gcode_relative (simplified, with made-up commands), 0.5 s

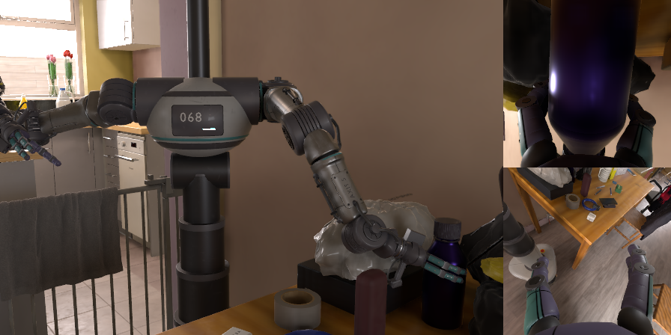R 239 -284 1047, 33 75 -57, 93 -17 32, 83, tips 0 -50 96, 8 49 97, -8 49 97. L 357 452 855, -3 92 -39, -100 -3 0, 67, tips 0 41 96, 8 -38 97, -8 -36 97. Camera 1144 46 1174, -98 7 -16, 7 100 0

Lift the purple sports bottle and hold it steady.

T1 G91 G1 X11.9 Y23.6 Z7.6 A0.1 B3.1 C-2.9 S69.2
T1 M100 (thumb) 0.0 10.4 0.1
T1 M100 (index) 0.0 -10.1 0.1
T1 M100 (middle) 0.0 -10.1 0.1
T2 G91 G1 X0.6 Y-1.7 Z22.7 A0.0 B0.0 C0.0 S47.0
T2 M100 (thumb) 0.0 -33.2 -6.3
T2 M100 (index) 0.0 28.2 -3.9
T2 M100 (middle) 0.0 24.7 -4.4
